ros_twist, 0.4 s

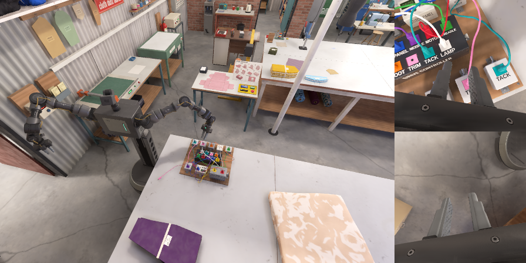R 437 -500 1173, 1 1 -100, -71 71 0, 27. L -60 749 1063, 57 -22 -79, -59 -78 -21, 27. Base. Camera 1012 918 2391, -65 -14 -75, -20 98 -1

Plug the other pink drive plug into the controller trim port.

right_twist: {linear: {x: 0.000, y: 0.000, z: 0.000}, angular: {x: 0.00, y: 0.00, z: 0.00}}
right_gripper: {position: 0.027}
left_twist: {linear: {x: 0.160, y: -0.018, z: 0.034}, angular: {x: 0.66, y: -0.03, z: -1.28}}
left_gripper: {position: 0.027}
cmd_vel: {linear: {x: 0.000, y: 0.000}, angular: {z: 0.000}}
